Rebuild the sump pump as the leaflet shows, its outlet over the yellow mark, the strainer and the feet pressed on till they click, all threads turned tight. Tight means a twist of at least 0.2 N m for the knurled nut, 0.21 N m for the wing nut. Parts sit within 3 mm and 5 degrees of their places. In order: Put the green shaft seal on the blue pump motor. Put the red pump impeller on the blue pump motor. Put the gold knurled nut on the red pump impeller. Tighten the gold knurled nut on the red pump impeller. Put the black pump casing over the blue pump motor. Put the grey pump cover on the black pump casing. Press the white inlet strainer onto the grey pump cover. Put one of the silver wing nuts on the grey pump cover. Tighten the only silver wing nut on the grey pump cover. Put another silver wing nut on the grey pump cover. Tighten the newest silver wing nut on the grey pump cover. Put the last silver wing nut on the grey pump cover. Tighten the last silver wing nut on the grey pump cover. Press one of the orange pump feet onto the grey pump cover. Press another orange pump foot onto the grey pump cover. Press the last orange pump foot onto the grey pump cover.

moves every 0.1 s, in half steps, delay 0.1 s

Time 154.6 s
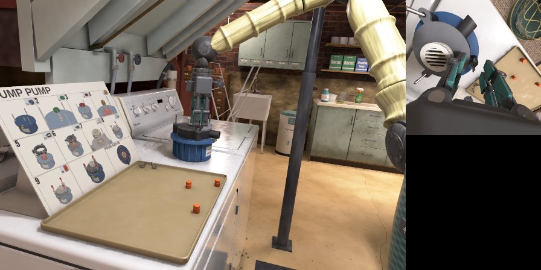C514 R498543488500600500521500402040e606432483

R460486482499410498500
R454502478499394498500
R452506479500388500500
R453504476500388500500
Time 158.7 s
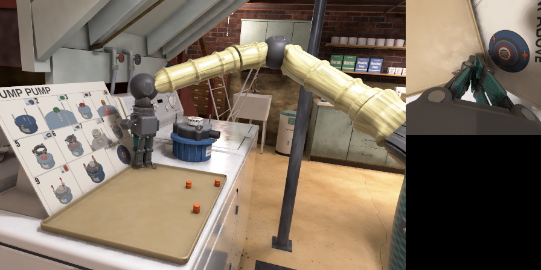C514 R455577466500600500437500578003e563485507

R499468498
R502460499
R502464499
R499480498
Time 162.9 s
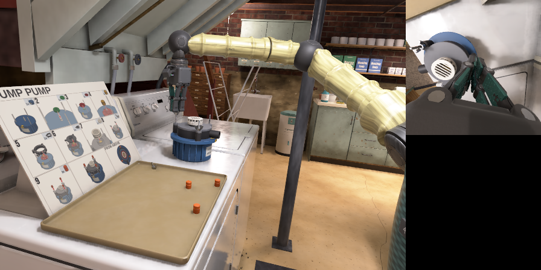C514 R477540513500600500434500575003e597485525

hold
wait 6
R501510497
R501522497
R499530498
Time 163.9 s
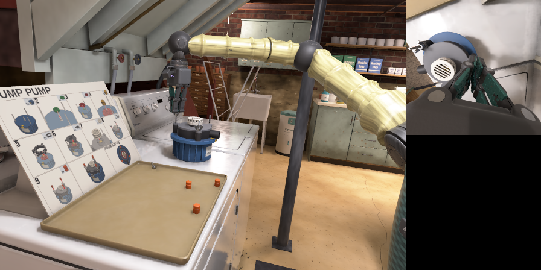C514 R477541513500600500434500575003e597486525

R499528498
R501520497
R501514497
hold
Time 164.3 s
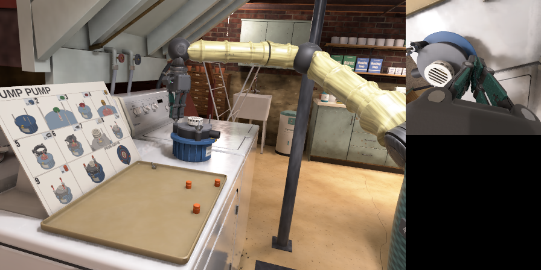C514 R477546513500600500434500575003e597487526

hold
R501504497500544500500
R501502497500588500500
R499502498500602500500
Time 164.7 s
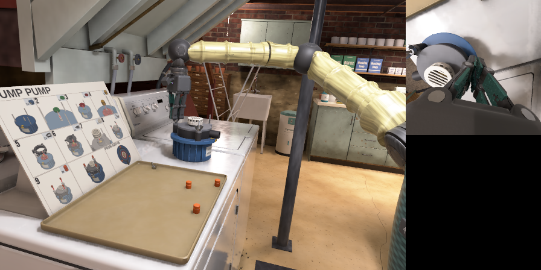C514 R477547513500600500453500588003e597486525

R499502498500604500500
R499502498500604500500
R499502498500602500500
R500502500500604500500
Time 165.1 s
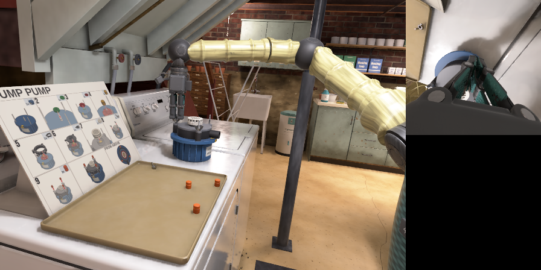C514 R477547513500600500530500596003e597481523

R500502500502604499500
R500502500502604499500e497462478
R500502500500604500500
R500502500500604500500
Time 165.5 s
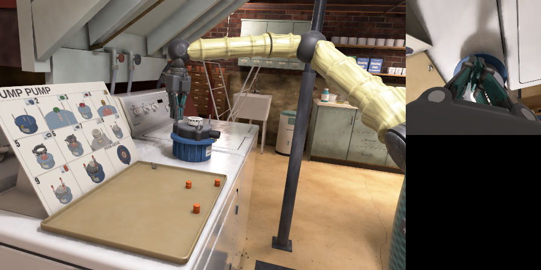C514 R477547512500600500584500555003e597476520

R501502502500604500500
R501502502500604500500
R503502501500606500500
R503502501499606498500
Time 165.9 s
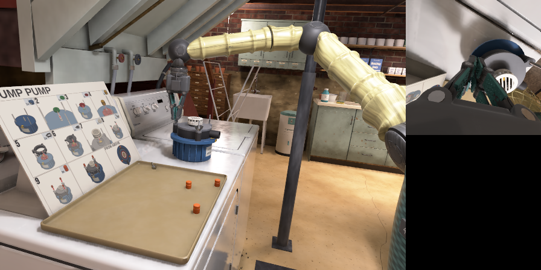C514 R477547512499600500595501469003e596467514

R503502501499608498500
R502502499499608498500
R504502501500590500500
R504502501502560499500
